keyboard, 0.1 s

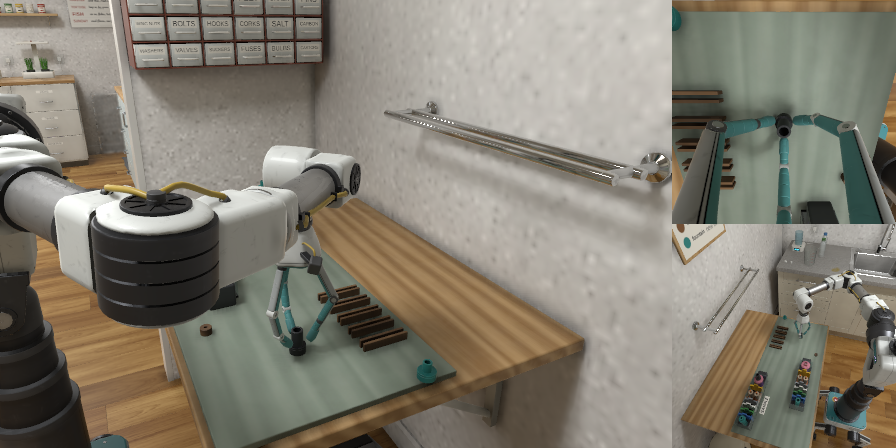R -66 504 736, 0 100 0, -100 0 6, 32, tips 0 -22 199, 19 11 200, -20 12 199. Base. Camera 1332, 0 38 93, 100 0 0

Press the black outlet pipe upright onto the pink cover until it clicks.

> x9 thumb 0 1 0 index -2 0 0
